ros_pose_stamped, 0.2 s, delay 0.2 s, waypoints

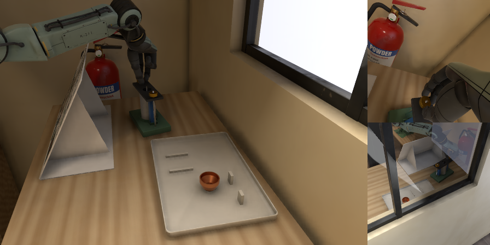R 671 303 950, 1 0 -100, 45 89 0, 14, tips 14 40 148, 32 75 150, 8 70 148, -13 52 68. Camera 590 -630 1289, 21 85 -49, 97 -24 0
pose: {position: {x: 0.6712, y: 0.3025, z: 0.9503}, orientation: {x: 0.231, y: 0.973, z: 0.001, w: 0.003}}
gripper: {position: 0.0137}
thumb: {thumb_x: 0.0141, thumb_y: 0.0399, thumb_z: 0.1476}
index: {index_x: 0.0320, index_y: 0.0753, index_z: 0.1497}
middle: {middle_x: 0.0084, middle_y: 0.0703, middle_z: 0.1482}
ring: {ring_x: -0.0134, ring_y: 0.0520, ring_z: 0.0678}

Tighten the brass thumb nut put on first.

pose: {position: {x: 0.6679, y: 0.3033, z: 0.9503}, orientation: {x: 0.364, y: 0.931, z: 0.002, w: 0.003}}
gripper: {position: 0.0003}
thumb: {thumb_x: 0.0320, thumb_y: 0.0750, thumb_z: 0.1326}
index: {index_x: 0.0270, index_y: 0.0546, index_z: 0.1418}
middle: {middle_x: 0.0075, middle_y: 0.0586, middle_z: 0.1434}
ring: {ring_x: -0.0134, ring_y: 0.0513, ring_z: 0.0681}
